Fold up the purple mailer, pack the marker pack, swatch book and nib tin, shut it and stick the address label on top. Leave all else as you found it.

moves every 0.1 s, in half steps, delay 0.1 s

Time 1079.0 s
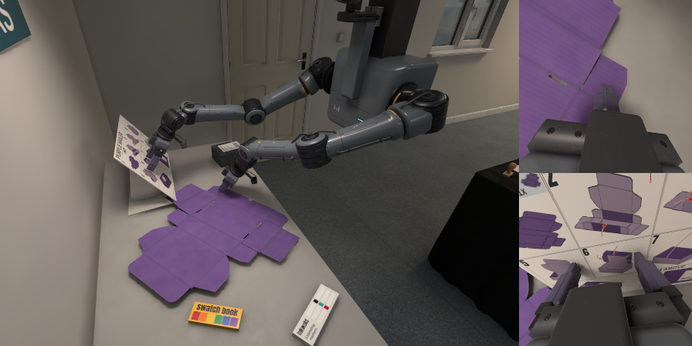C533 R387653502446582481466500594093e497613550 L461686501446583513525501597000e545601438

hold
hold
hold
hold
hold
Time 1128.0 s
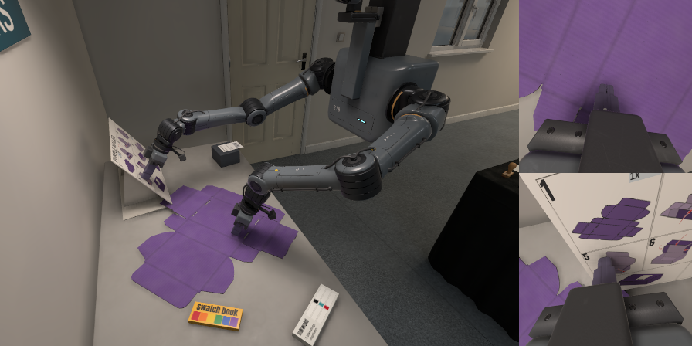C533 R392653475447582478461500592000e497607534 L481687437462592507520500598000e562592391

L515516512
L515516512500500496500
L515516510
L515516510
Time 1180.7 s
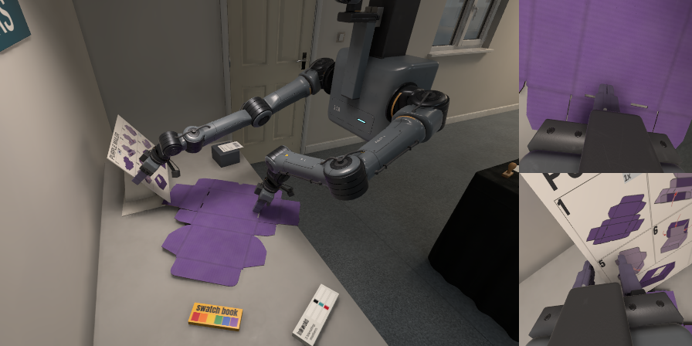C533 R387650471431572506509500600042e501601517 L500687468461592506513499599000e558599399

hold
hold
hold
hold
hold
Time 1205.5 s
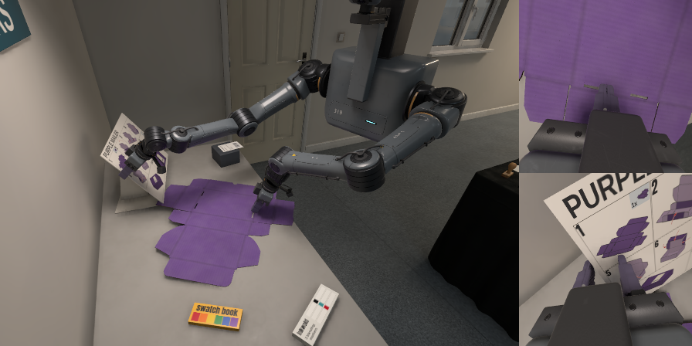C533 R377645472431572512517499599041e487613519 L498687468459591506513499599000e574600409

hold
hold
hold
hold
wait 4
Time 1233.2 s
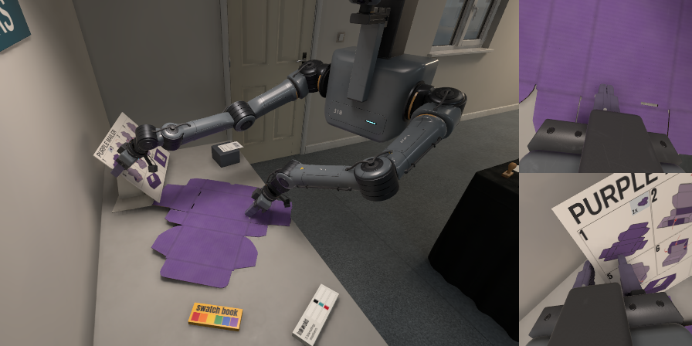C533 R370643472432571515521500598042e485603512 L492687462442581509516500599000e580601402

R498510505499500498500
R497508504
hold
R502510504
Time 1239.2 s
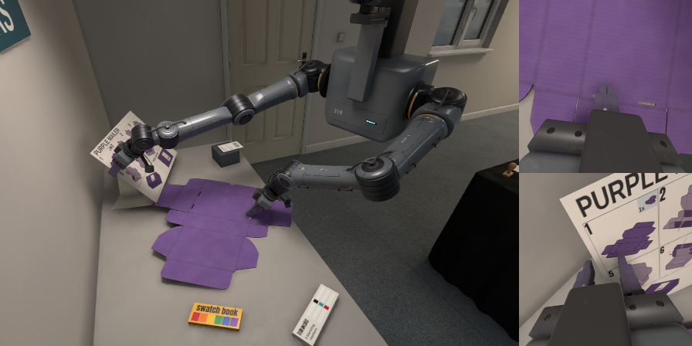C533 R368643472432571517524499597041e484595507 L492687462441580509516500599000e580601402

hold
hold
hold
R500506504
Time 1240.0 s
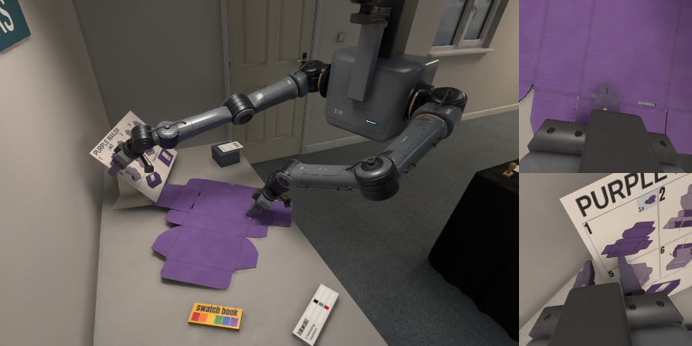C533 R367642472432571517524500597041e484594507 L492687462442581509516500599000e580601402

R503508505
R500508504498500501500
R498508505498500501500
hold
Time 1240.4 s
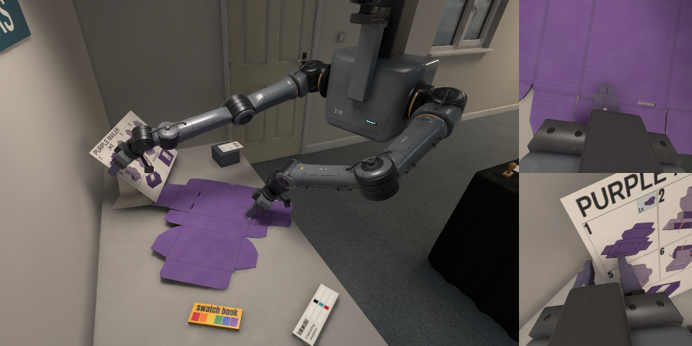C533 R367642473431570518524500597041e484595507 L492687462442581509516500599000e579601402

R501510506500498500500
R501510506
R499510507498500501500
R499508507498500501500
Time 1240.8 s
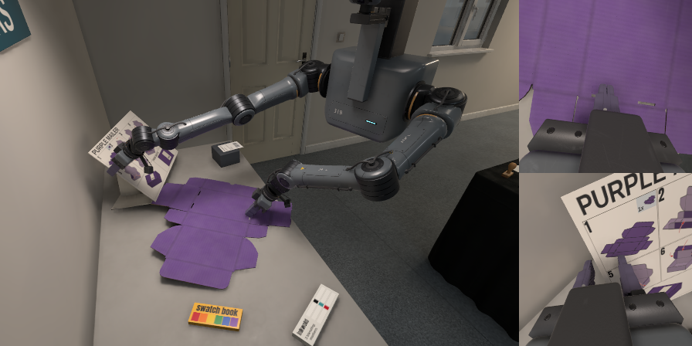C533 R366642473430569517524500597041e484594507 L492687462442581509516500599000e580601402

R500508504501500502500
R500508504
R500508504
R499508507498498501500
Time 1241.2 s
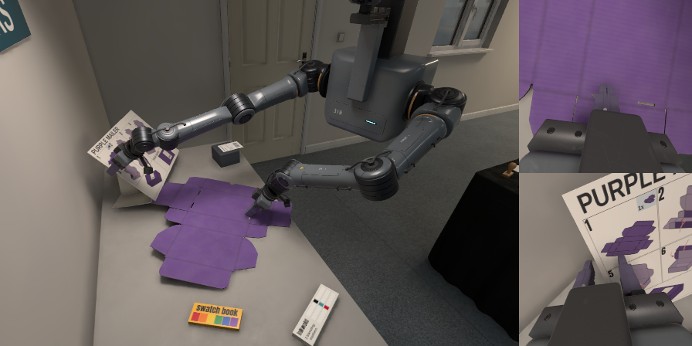C533 R366642473429568519525499597041e484593506 L492686462442581509516500599000e580601402

R498508508499498503500
hold
R497508506499500503500
R497508506499500503500
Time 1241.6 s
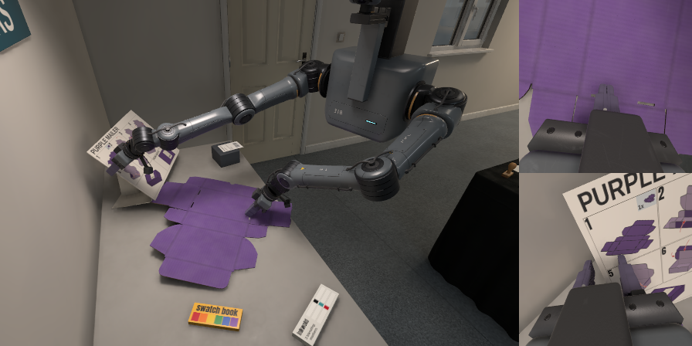C533 R366642474428567518524499597041e484594506 L492686462441580509516500599000e580601402

R498508508
R498508508499498503500
R498510510499500503500
R498510510499500503500
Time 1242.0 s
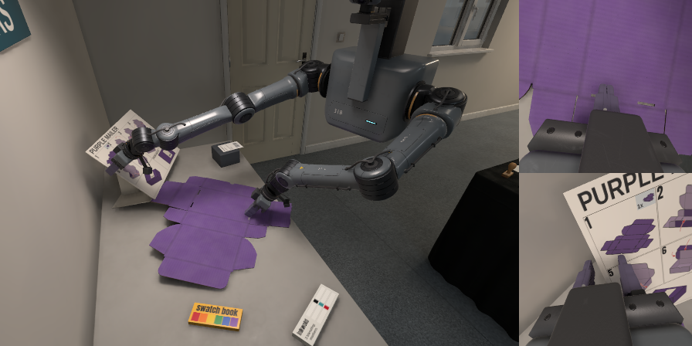C533 R365642474427566519525500597042e484593506 L492686462442581509516500599000e579601402

hold
R500510509e497506511
R498510508498500501500e498504513
R498510508499498503500e496504509 Le501504497
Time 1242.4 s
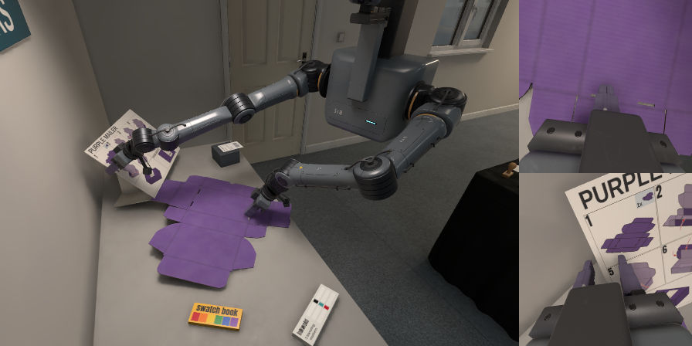C533 R364642474427565519525499597041e484593506 L491686462442581509516500599000e579601403

R498512510499498503500e498504508
R496512509e498498505
R494510510500498504500
R492510511501498506500
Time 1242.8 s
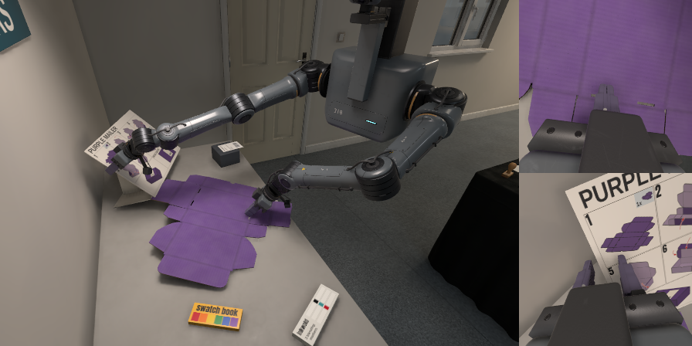C533 R364642475427565519525500597042e484593507 L492686462439579510516500599000e580601401

R493512513
R492512511501498506500
R493512513501500506500
Re498502508
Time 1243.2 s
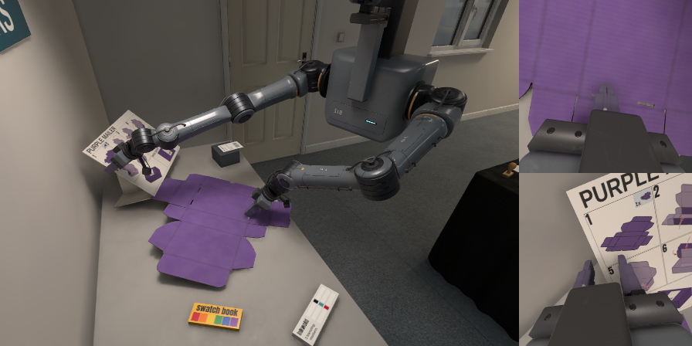C533 R363642475426564520525499597041e484593506 L491686462439579510516500599000e580601401

R496514514500498504500
hold
hold
hold
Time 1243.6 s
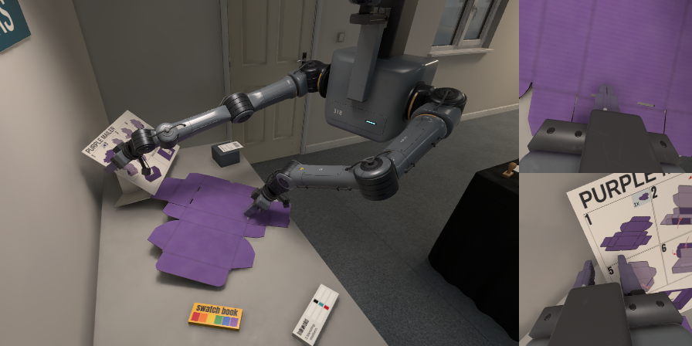C533 R363641475425562521526499597041e483593507 L491686462440579509516500599000e579601402

hold
hold
hold
hold
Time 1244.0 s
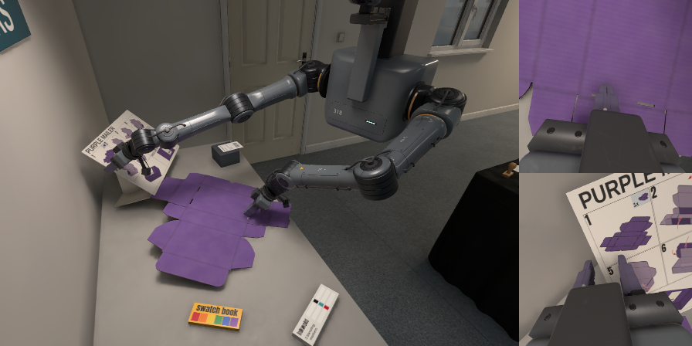C533 R363641475425562521526499597041e483593508 L491686462440580509516500599000e579601402

hold
hold
hold
hold
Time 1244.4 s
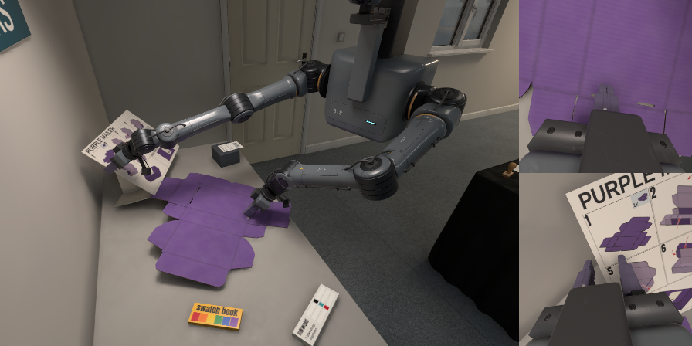C533 R363641475425562521526499597041e483593508 L491686462440580509516500599000e579601402

hold
hold
hold
hold
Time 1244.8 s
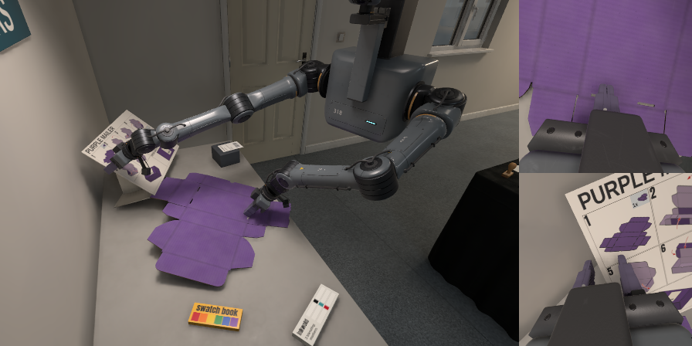C533 R363641475425563521526499597042e483593508 L491686462440579509516500599000e579601402

hold
hold
hold
hold
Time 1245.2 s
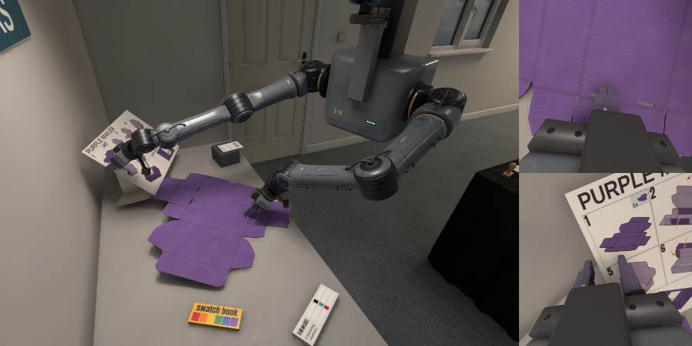C533 R363641475425563521526499597041e483593508 L491686462440579509516500599000e579601402

hold
hold
hold
hold
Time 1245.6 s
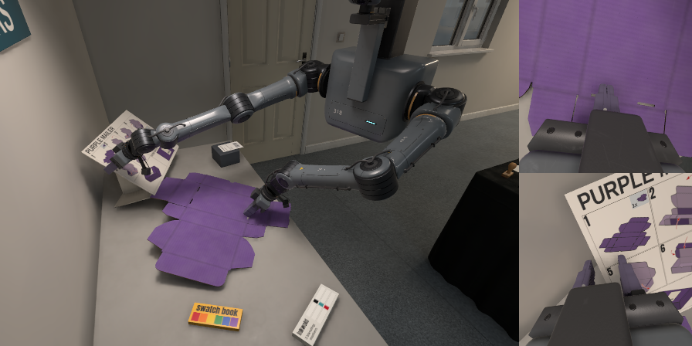C533 R363641475425562521526499597041e483593507 L490686462440580509516500599000e579601402

R498516510
hold
hold
hold
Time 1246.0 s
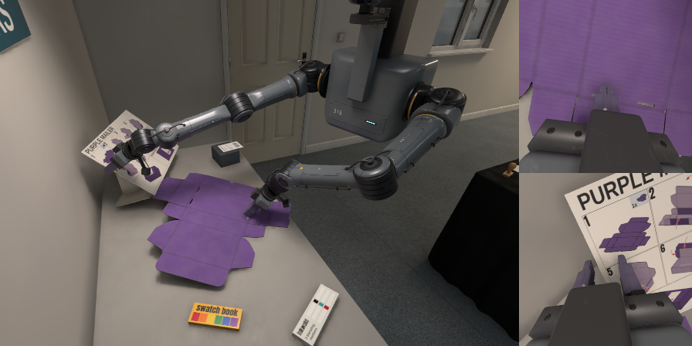C533 R363641475425562521526499597042e483593507 L491686462440580509516500599000e579601402

hold
hold
hold
hold
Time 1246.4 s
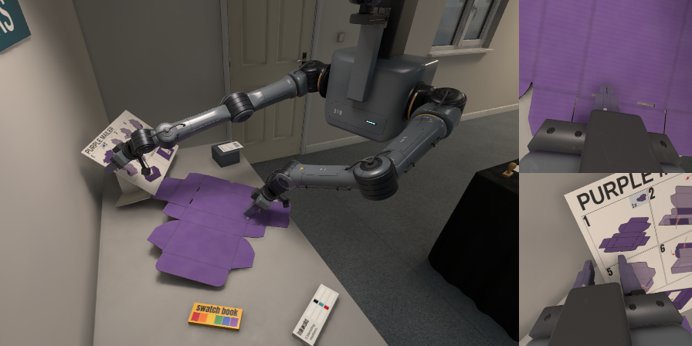C533 R363641475425562521526499597042e483593507 L491686462440580509516500599000e579601402

hold
hold
hold
hold
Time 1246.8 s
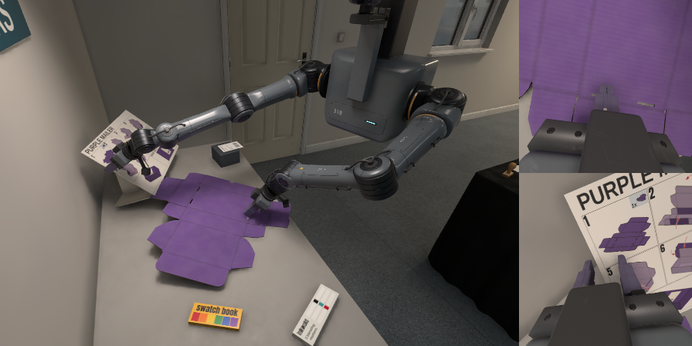C533 R363641475425562521526499597042e483593507 L491686462440580509516500599000e579601402

hold
hold
hold
hold
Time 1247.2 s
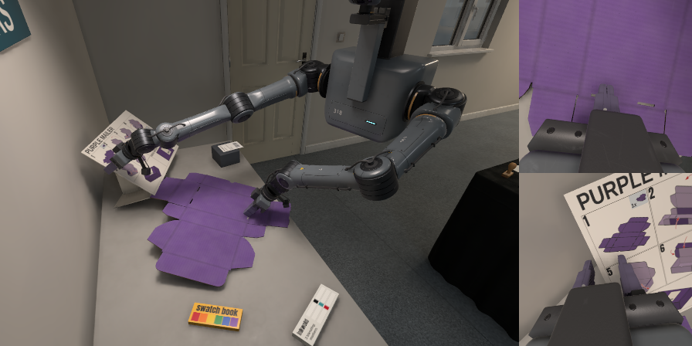C533 R363641475425562521526499597041e483593507 L491686462440579509516500599000e579601402

hold
hold
hold
hold
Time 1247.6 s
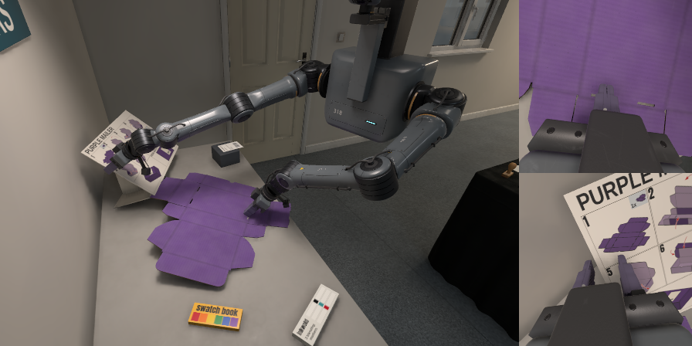C533 R363641475425562521526499597042e483593507 L491686462440580509516500599000e579601402

hold
R499516512
hold
hold
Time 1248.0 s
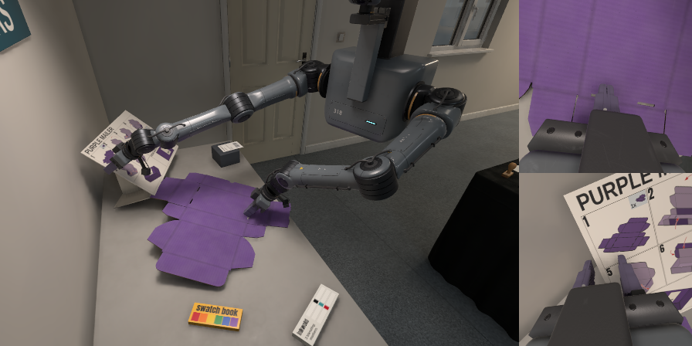C533 R363641475424562521526499597041e483593507 L491686462440580509516500599000e579601402

hold
hold
hold
hold
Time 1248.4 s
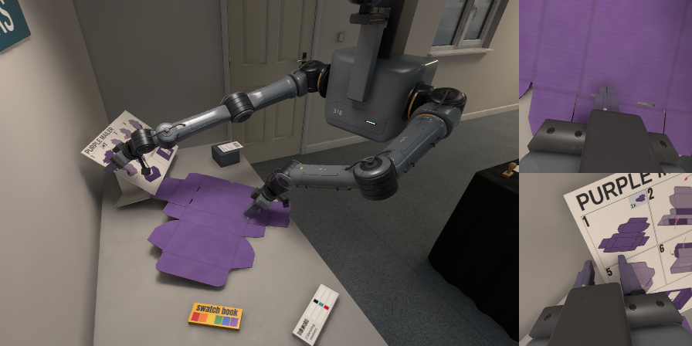C533 R363641475425562521526499597042e483593507 L491686462440579509516500599000e579601402

hold
hold
hold
hold
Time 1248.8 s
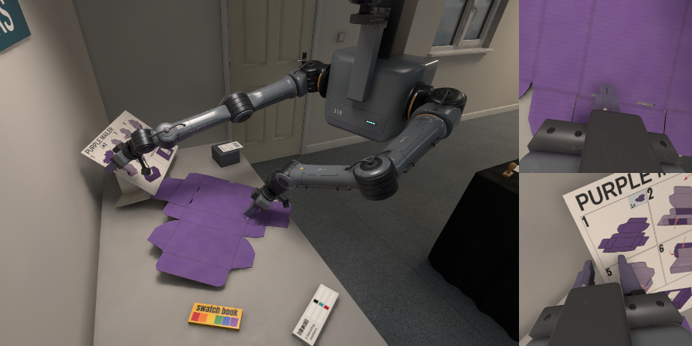C533 R363641475425562521526499597041e483593507 L491686462440579509516500599000e579601402

hold
hold
hold
hold
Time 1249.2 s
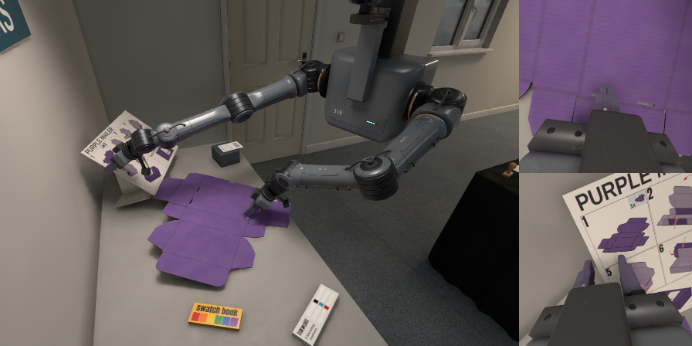C533 R363641475425562521526499597041e483593507 L491686462440580509516500599000e579601402

hold
hold
hold
hold
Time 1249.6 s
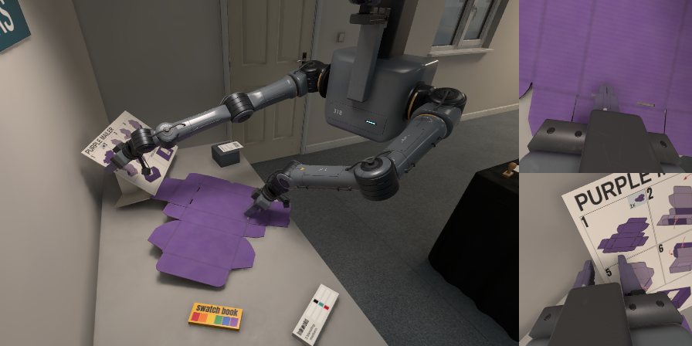C533 R363642475425563521526499597042e483593507 L491686462439579509516501599000e580601402

hold
hold
hold
hold
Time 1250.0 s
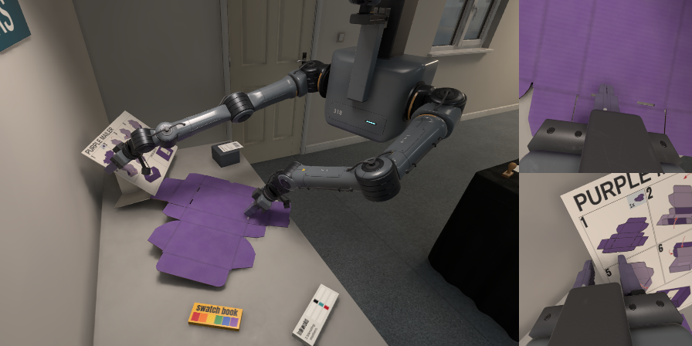C533 R363642475426564521526500597041e483593507 L491686462438578509516501599000e580601401

hold
hold
hold
hold
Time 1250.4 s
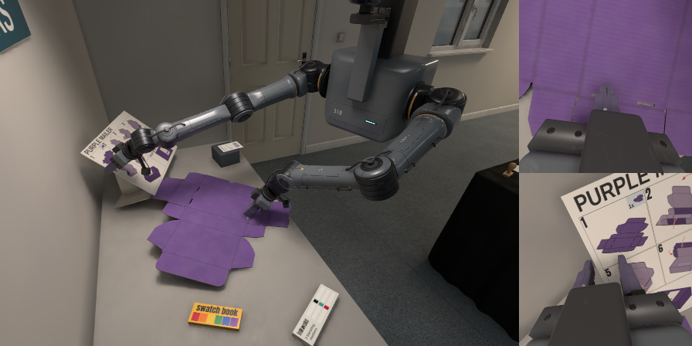C533 R363641475425562521526499597041e483593507 L490686462440579509516500599000e580601402

hold
hold
R498516510
R504518507
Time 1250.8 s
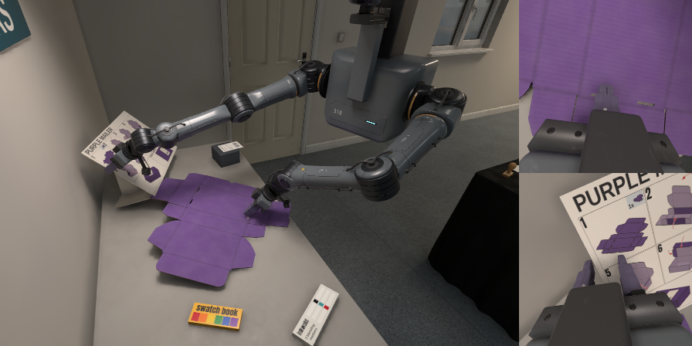C533 R363641475425563520526499597041e483593507 L491686462439578510516500599000e580601401

R506518508
R506518506
R509518504
R513518502
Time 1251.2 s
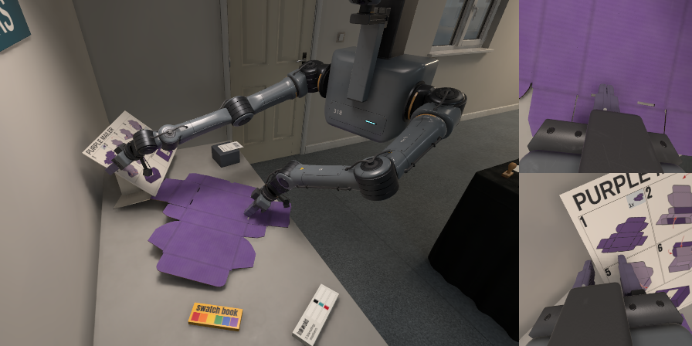C533 R364642475424562521526499597042e483598511 L491686462440580510516500599000e579601402

R513518502
R510516502
R510516502
R514516501
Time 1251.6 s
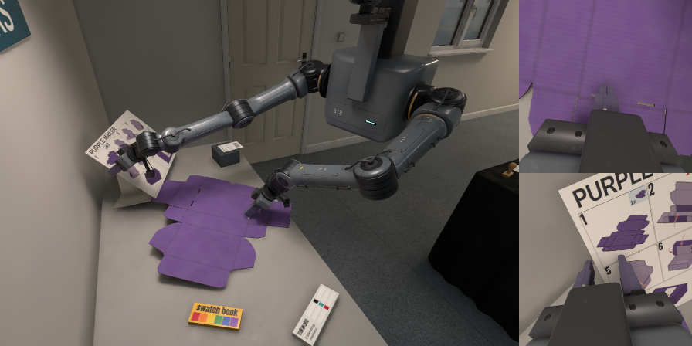C533 R366643474424561521526499597042e484602513 L491686462442581509516500599000e579601402

R514516501
R513512500
R512512498
R512510498
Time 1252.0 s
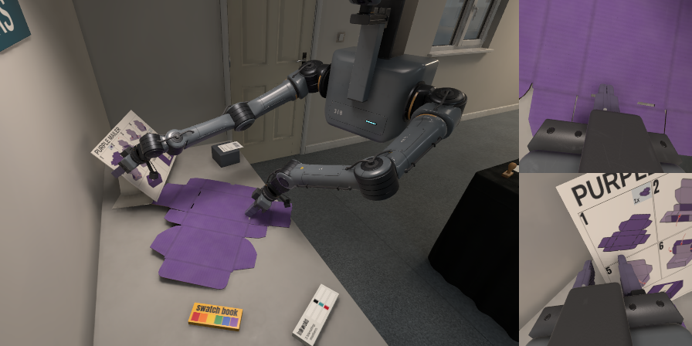C533 R370645474424562521526499597042e484606516 L492687462441581509516500599000e579601402

R518512500
R521512500
R521510500
R523512501
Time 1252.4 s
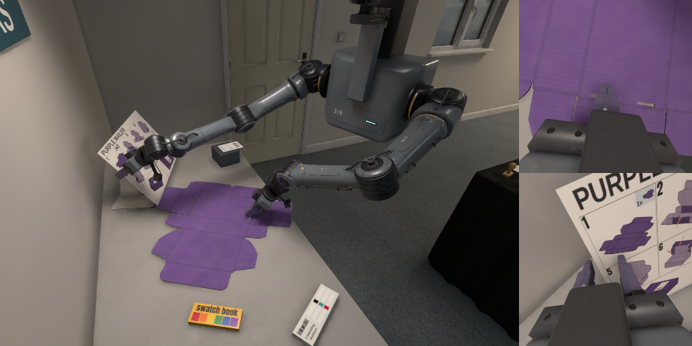C533 R373646473424561520525500597041e485610520 L492687462442581509516500599000e580601402

R532530506498494496500
R540550511498490492500
R543560513498490488500
R544560511498490488500
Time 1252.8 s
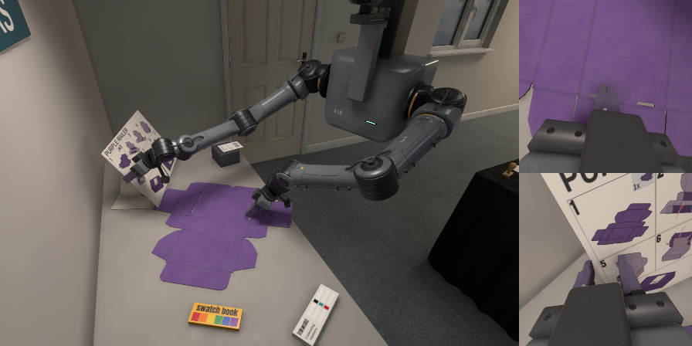C533 R379652475425564517522500598042e487617526 L492687462442581509516500599000e579601402

R543562513499490489500
R544564515499490489460
R544562515499490489460
R544562515499490489460
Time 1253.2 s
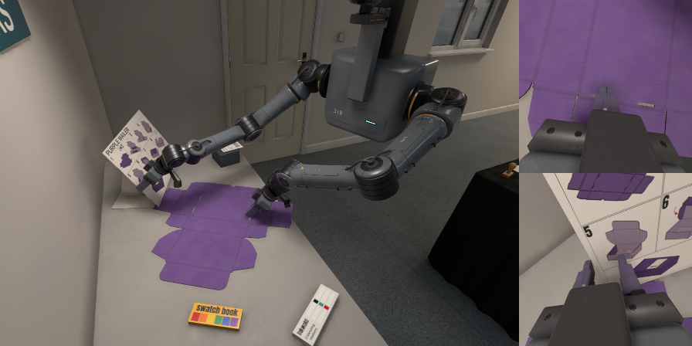C533 R387665477429570510514500599042e493626533 L492687462442581509516500599000e579601402

R538554516499492489465
R534548514500492491500
R523538510501494493500
R519528506499496494500
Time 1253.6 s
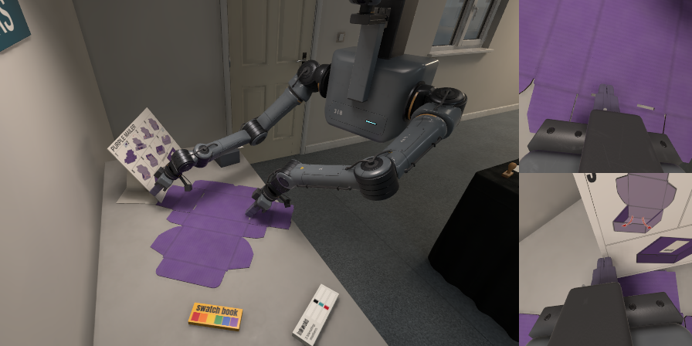C533 R395675479434575505507500600000e499633538 L492687462442581510516500599000e579601402

R513520502
hold
hold
hold
